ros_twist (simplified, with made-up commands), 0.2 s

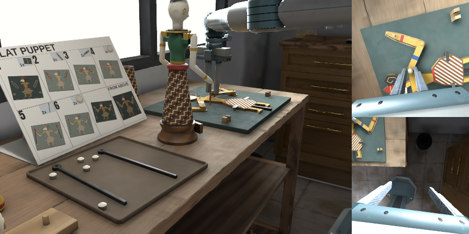R 416 -113 286, 0 0 -100, 0 -100 0, 128. L 725 291 47, 1 0 -100, -100 -5 -1, 25. Base. Camera -19 1401 365, 61 -73 -31, -77 -64 0

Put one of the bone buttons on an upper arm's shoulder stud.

right_twist: {linear: {x: 0.000, y: 0.000, z: 0.000}, angular: {x: 0.00, y: 0.00, z: 0.00}}
right_gripper: {position: 0.128}
left_twist: {linear: {x: -0.002, y: 0.003, z: 0.005}, angular: {x: 0.00, y: 0.00, z: 0.00}}
left_gripper: {position: 0.030}
cmd_vel: {linear: {x: 0.000, y: 0.000}, angular: {z: 0.00}}
